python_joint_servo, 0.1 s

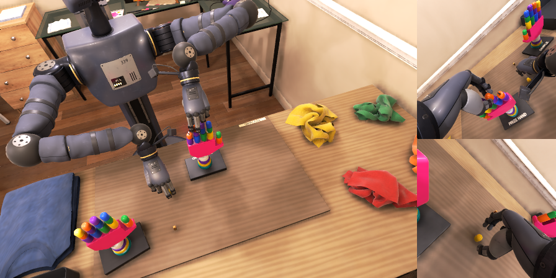R joints 89 23 -107 108 42 -78 101, 533 -32 55, 5 0 -100, 100 -7 5, 44, tips 15 17 124, 24 76 125, 6 76 125, -10 40 66, -21 39 60. L joints 114 51 -99 125 73 -68 64, 492 129 249, 5 -4 -100, -96 28 -6, 10, tips 15 -34 124, 25 -57 125, 7 -59 125, -10 -43 56, -22 -42 51. Torso joints 626. Base. Camera 995 -27 811, -59 23 -77, 48 87 -10
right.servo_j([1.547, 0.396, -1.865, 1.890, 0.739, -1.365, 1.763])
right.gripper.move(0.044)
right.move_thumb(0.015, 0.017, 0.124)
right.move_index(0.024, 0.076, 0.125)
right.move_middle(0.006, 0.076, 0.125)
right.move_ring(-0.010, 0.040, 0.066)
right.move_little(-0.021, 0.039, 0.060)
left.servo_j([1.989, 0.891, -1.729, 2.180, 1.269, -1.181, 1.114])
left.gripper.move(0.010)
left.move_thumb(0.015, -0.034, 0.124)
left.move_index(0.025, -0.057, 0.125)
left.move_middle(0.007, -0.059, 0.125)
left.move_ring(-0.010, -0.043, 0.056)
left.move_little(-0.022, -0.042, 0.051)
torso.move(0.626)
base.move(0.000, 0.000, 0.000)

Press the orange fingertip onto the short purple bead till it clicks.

right.servo_j([1.512, 0.394, -1.880, 1.874, 0.700, -1.350, 1.774])
right.gripper.move(0.022)
right.move_thumb(0.015, 0.028, 0.124)
right.move_index(0.024, 0.064, 0.125)
right.move_middle(0.006, 0.064, 0.125)
left.servo_j([1.992, 0.892, -1.726, 2.178, 1.274, -1.183, 1.111])
left.gripper.move(0.011)
left.move_thumb(0.015, -0.033, 0.124)
left.move_index(0.025, -0.059, 0.125)
left.move_middle(0.007, -0.060, 0.125)
left.move_ring(-0.010, -0.042, 0.056)
left.move_little(-0.021, -0.041, 0.051)
